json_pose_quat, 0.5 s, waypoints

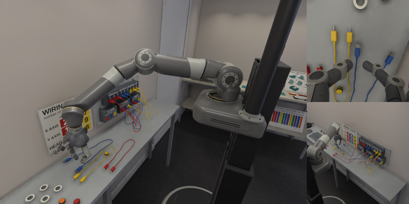R 655 391 894, 5 0 -100, 100 6 5, 21, tips 0 -23 176, 30 125 157, 0 21 178, -30 125 157. Base. Camera 68 831 1523, 36 -84 -41, -91 -42 6
{"arm": {"position": [0.655, 0.391, 0.894], "rotation": [0.017, 0.687, 0.727, 0.016], "gripper": 0.021, "thumb": [0.000, -0.023, 0.176], "index": [0.030, 0.125, 0.157], "middle": [0.000, 0.021, 0.178], "ring": [-0.030, 0.125, 0.157]}, "base": [0.000, 0.000, 0.000]}

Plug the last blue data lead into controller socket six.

{"arm": {"position": [0.655, 0.400, 0.851], "rotation": [0.013, 0.698, 0.715, 0.014], "gripper": 0.013, "thumb": [0.000, -0.022, 0.176], "index": [0.030, 0.124, 0.156], "middle": [0.000, 0.020, 0.178]}}
